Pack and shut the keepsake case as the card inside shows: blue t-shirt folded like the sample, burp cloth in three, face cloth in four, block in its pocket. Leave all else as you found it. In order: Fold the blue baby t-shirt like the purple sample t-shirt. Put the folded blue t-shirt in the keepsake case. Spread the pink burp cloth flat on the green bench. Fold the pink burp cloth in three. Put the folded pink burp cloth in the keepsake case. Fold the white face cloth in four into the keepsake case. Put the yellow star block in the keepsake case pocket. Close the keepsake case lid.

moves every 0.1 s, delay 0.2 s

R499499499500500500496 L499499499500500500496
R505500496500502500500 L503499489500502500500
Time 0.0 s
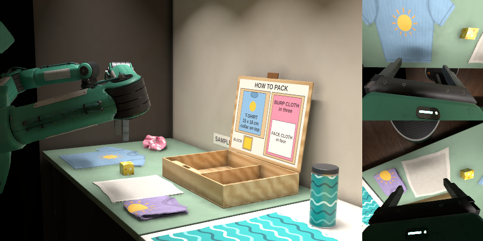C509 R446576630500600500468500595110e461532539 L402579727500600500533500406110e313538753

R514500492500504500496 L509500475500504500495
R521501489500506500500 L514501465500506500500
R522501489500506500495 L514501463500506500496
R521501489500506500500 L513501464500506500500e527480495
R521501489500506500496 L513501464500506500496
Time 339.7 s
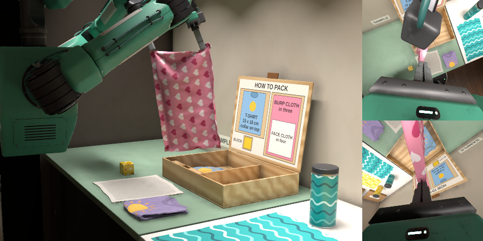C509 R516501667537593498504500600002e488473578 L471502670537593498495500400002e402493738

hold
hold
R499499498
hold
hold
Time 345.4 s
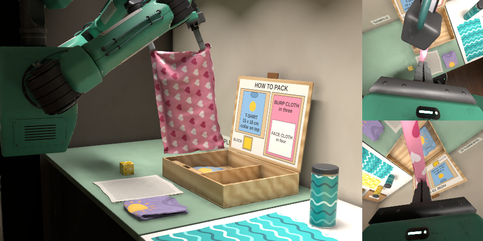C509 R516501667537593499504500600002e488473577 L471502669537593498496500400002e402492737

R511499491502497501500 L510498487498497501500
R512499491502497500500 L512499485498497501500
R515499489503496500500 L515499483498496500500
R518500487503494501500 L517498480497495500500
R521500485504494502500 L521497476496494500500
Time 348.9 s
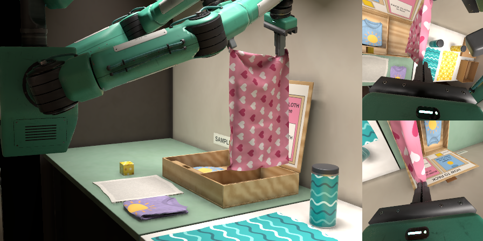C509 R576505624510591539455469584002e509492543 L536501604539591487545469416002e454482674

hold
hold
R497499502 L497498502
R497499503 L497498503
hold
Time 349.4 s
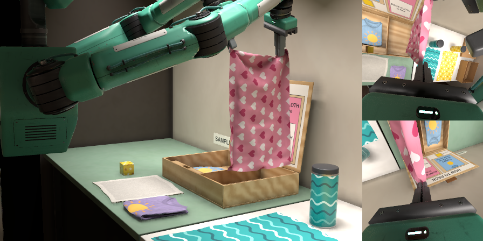C509 R576506624510591539455469584002e509492543 L536501603538591487545469416002e454482674

hold
hold
hold
hold
hold
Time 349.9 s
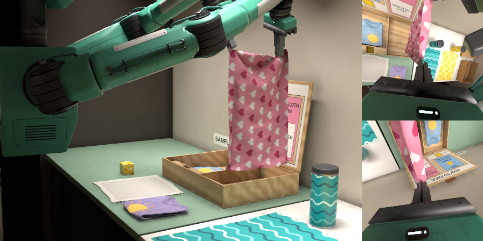C509 R576506625510591539455469584002e509492543 L536501604538591487545469416002e454482675

hold
hold
hold
hold
hold
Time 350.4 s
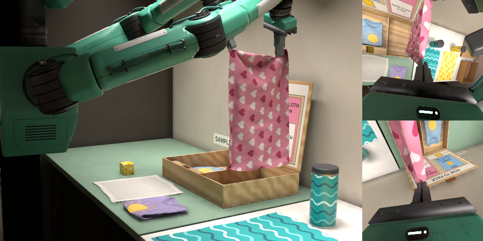C509 R576506625510591539455469584002e509492543 L536501604538591487545469416002e454482675

hold
hold
hold
hold
hold
R497507497 L497508498e501503501
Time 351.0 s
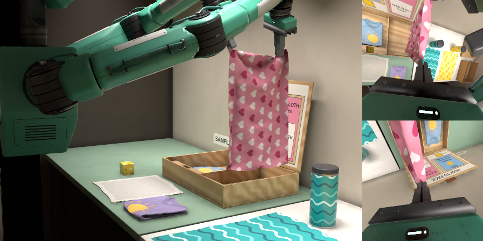C509 R576506625510591539455469584002e509492543 L536501604538591487545469416002e454482675

R497516494 L497516495e503506501
R498519493 L498519493
R499518495 L499519494
R498518496 L498518496
R498516498 L498516498
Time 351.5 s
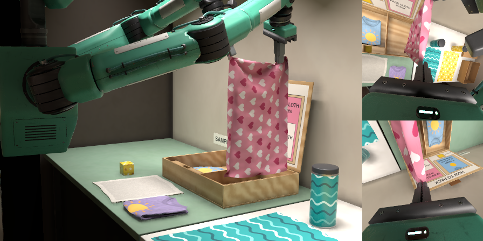C509 R576512623511591539455469584002e510495538 L535508602539591487545469416002e455484676

R498515499 L498515499
R498515499 L498515500
R499515499 L498515500
R499514500 L498514499
R498513500 L499513500e502506501
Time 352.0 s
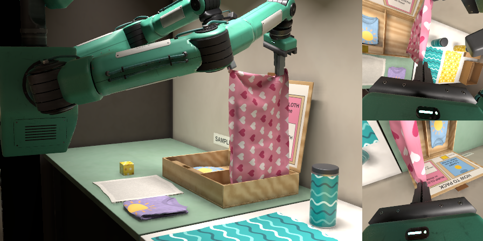C509 R576522621511591539455469584002e512501533 L535517601539591487545469416002e456489677

R497511500 L498512500
R497509502 L497509502
R497508503 L496507504
R495507506 L495506506
R494506508 L494506508
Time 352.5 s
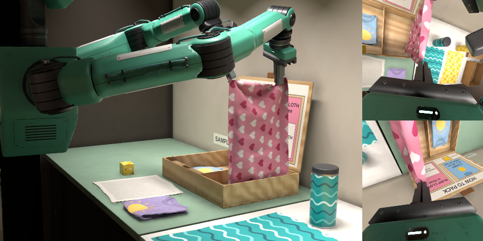C509 R575529622511591539455469584002e513505531 L535524601539591487545469416002e457492679

R493506509 L494507510
R493507510 L493508510
R493509511 L492509511
R492512513 L491511512
R490514515 L491513515
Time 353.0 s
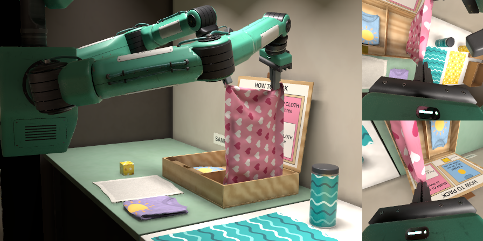C509 R573533626511591539455469584002e513507532 L533528605539591487545469416002e456495684

R489515516 L490515517
R489515516 L489516517e493509519
R489515516 L489515516e493507517
R490514516 L490515515e494507515
R490514515 L491515515500500501500e494510515
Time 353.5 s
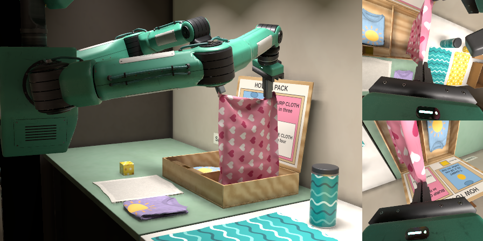C509 R569542634510592539455469584002e514510535 L528537613539591487545469416002e453499694

R490515515501499500500e500504510 L491515515
R491515514e500504510 L490515514
R491513513e501509512 L491514514
R491514513e500511511 L491513513
R492513512e500506512 L492512512
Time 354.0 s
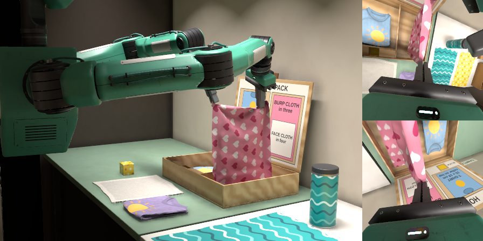C509 R564550642510591540455469584002e514513539 L524546621538592487545469416002e449503703

R493512511e499505510 L493512511
R493510510e500506512 L493511510
R493510510e500508512 L493510510
R493510509 L493510509
R494508507 L494509508
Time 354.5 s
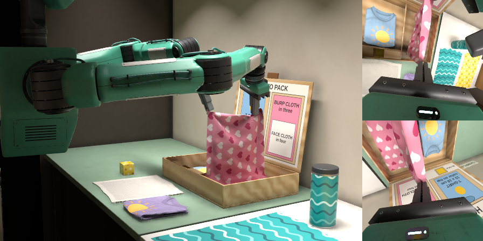C509 R561558649510591540455469584002e514516544 L521553628538592487545469416002e445507709

R496504504 L496504504
L498500501
L499499499
hold
hold
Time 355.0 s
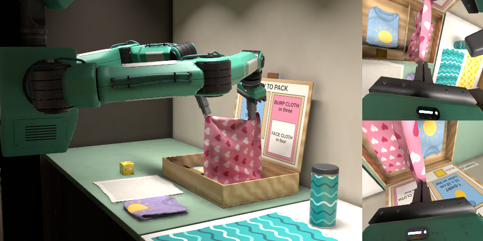C509 R559561652510591540455469584002e514518546 L519556631538592487545469416002e443509713

hold
R499499499
R500499499 L499500499
hold
hold
